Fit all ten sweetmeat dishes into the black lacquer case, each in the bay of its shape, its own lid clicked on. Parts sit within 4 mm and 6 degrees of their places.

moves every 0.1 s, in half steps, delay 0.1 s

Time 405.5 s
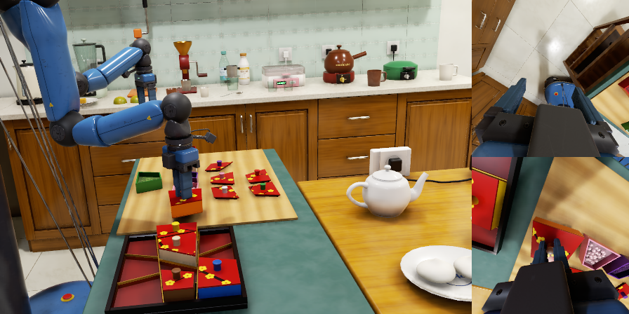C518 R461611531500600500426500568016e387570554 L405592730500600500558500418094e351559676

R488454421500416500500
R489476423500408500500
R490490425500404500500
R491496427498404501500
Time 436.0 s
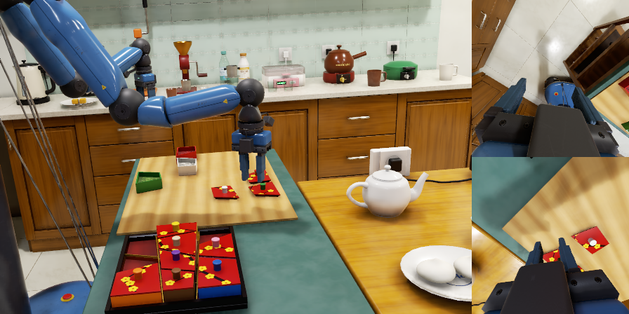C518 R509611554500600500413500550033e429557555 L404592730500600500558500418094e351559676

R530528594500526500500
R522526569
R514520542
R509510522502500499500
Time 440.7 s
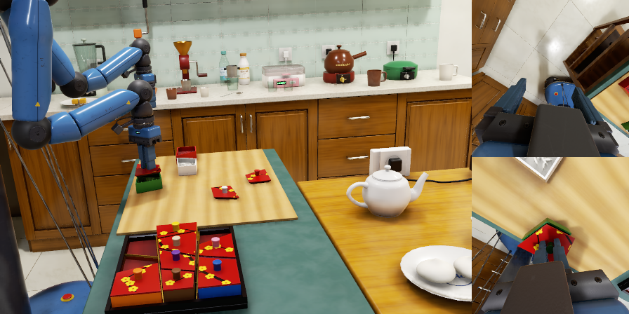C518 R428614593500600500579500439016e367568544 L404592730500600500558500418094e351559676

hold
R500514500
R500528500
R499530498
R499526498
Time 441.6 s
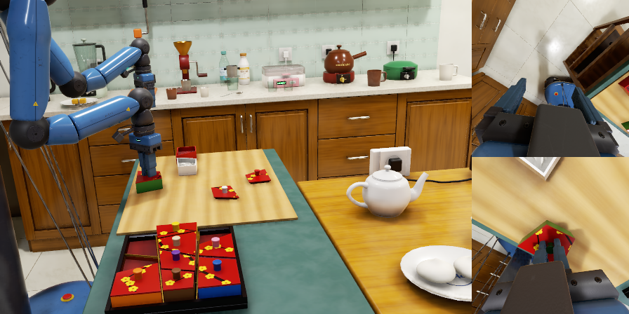C518 R428620593501600500579499439016e366568544 L404592729500600500558500418094e351559676

hold
hold
hold
R500514500
R502500499
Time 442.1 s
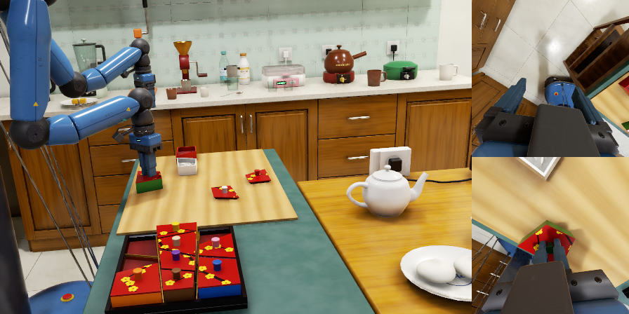C518 R428620593501600500579499439016e366568544 L404592729500600500558500418094e351559676

R505474496
R510444488
R526430463
R545434433500502500500
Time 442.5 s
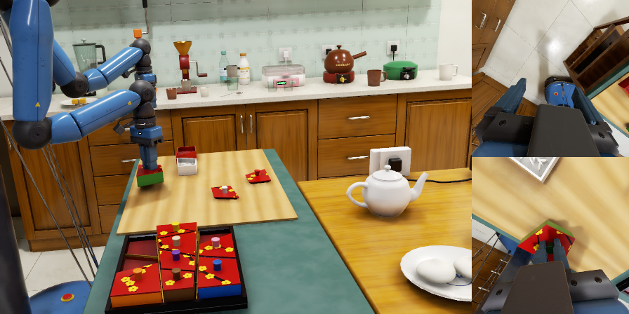C518 R431610590500600500579500439016e366569546 L405592730500600500558500418094e351559676

R560454413
R568476398
R566492388
R559498383
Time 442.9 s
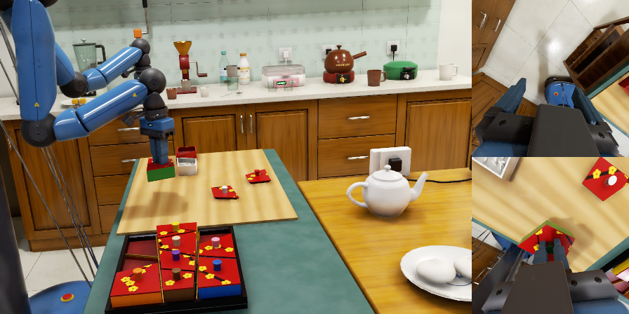C518 R445604568500600501579501438016e370570554 L404592730500600500558500418094e351559676

R549500381497502499500
R541500378
R535500374
R527498371
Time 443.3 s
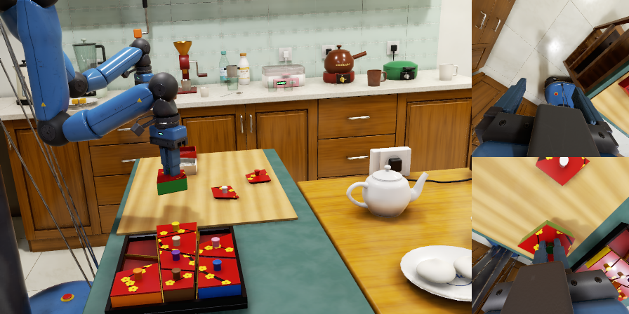C518 R455604542500600501578500438016e380570556 L404592730500600500558500418094e351559676

R518498371498502501500
R508500369
R499500369
R491498371
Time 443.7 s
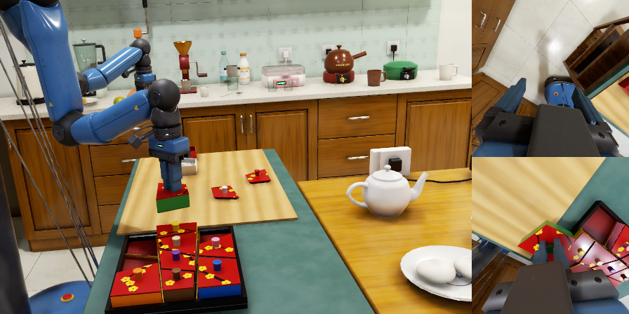C518 R457604513500600501578501437016e391570551 L404592730500600500558500418094e351559676

R482498371
R476500372
R467502374498502501500
R464504380
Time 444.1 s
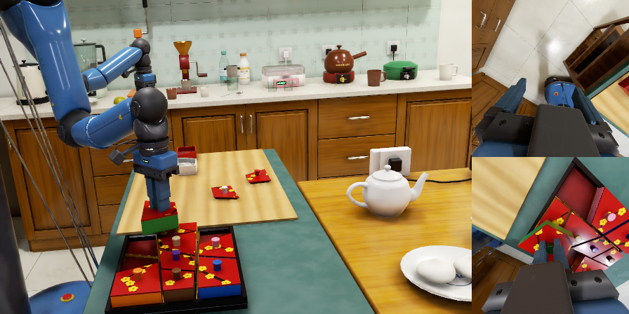C518 R452604485500600501577501436016e398567540 L404592730500600500558500418094e351559676

R465510401
R471516427
R480514454
R489508477
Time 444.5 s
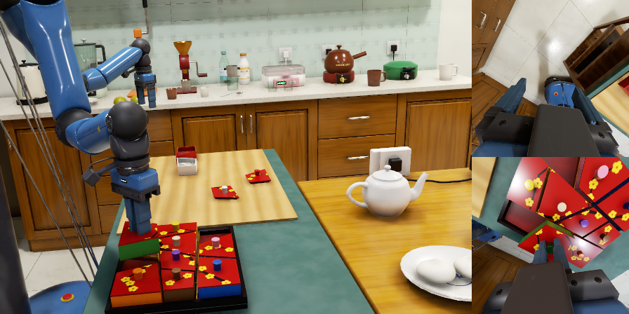C518 R446608469500600501577501436016e400565531 L404592729500600500558500418094e351559676

R496502491
hold
hold
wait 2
R500516500
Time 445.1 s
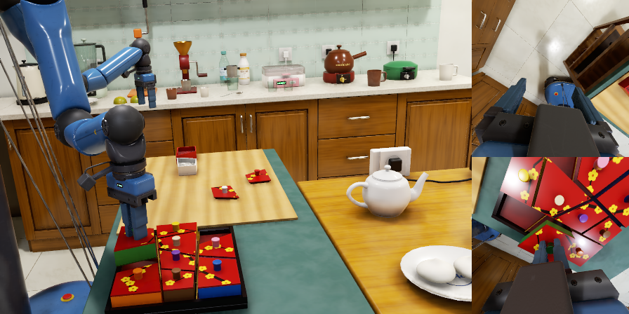C518 R445608467499600500577500436016e400565531 L404592729500600500558500418094e351559676

R498536501
R498540501
R500536500499500498500
R500530500
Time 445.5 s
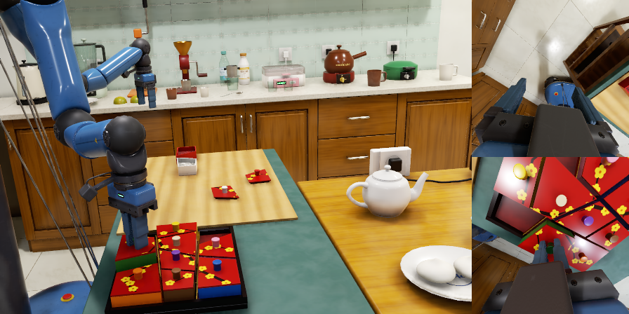C518 R445615467500600500577500436016e399566532 L404592730500600500558500418094e351559676

R500522500
R500510500
hold
hold
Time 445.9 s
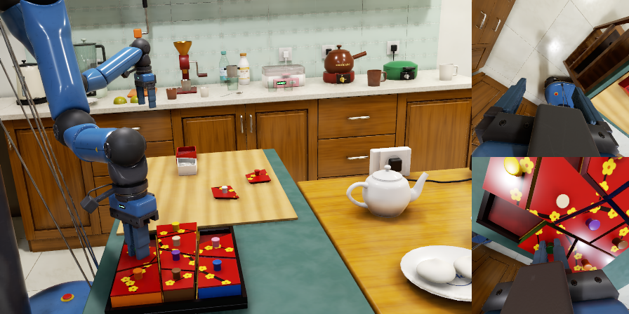C518 R445619467500600500577500436016e399566532 L404592730500600500558500418094e351559676

R498502501500500500518
R498500501
hold
R500498500
R500496500
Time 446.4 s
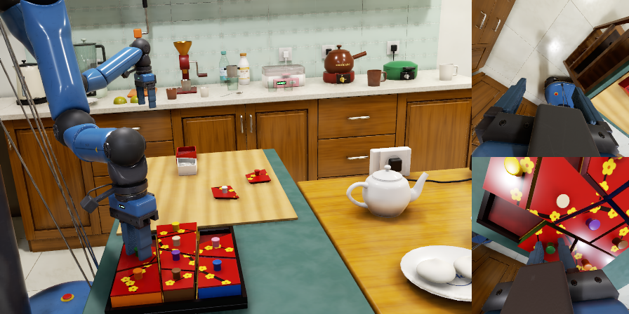C518 R445619467500600500577500436033e399566532 L404592730500600500558500418094e351559676

R501490502
R503480505
R510470515
R527474542500498500500
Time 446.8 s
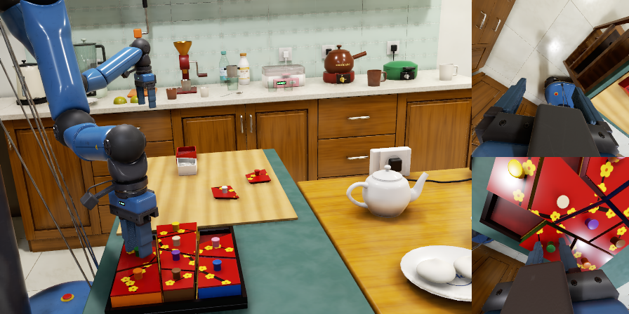C518 R445617468500600500577500436034e399566533 L404592729500600500558500418094e351559676

R543484570500494500500
R556492593501486502500
R565494606500478500500
R565496611502468499500
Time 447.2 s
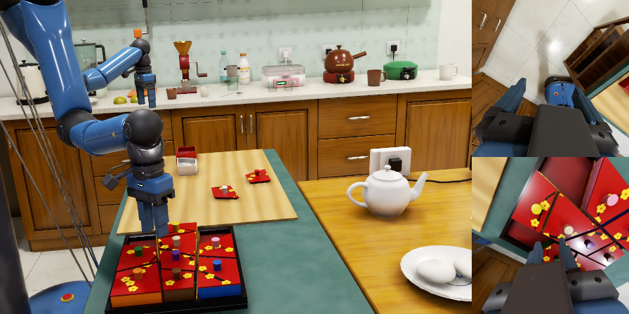C518 R454613482500600500580500441034e399567539 L404592729500600500558500418094e351559676

R563496612502462499500
R562498610502460499500
R563498612502460499500
R561500613502458499500
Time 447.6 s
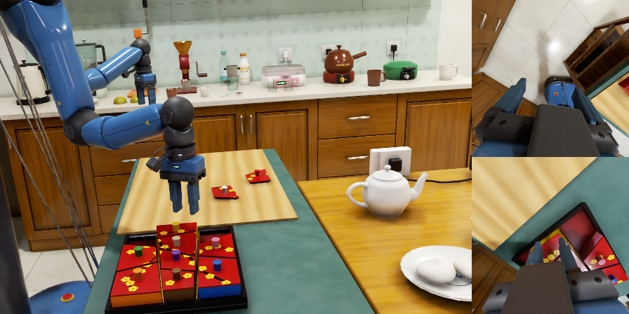C518 R470612510500600500595500468034e401568547 L404592730500600500558500418094e351559676

R561500613502458499500
R560498615502460499500
R560498615500460500500
R558500614500458500500
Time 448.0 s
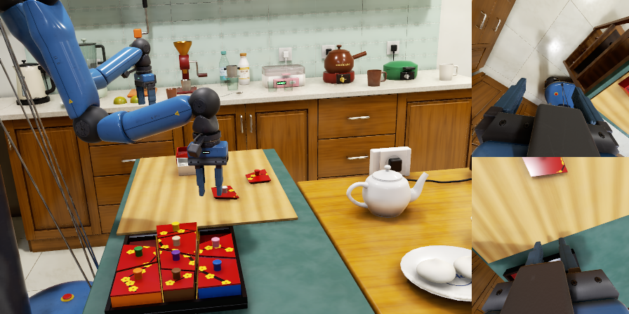C518 R481612532500600500600500494034e405567551 L404592730500600500558500418094e351559676

R556500615502458499500
R557500617502458499500
R555498618502460499500
R555498618502462499500
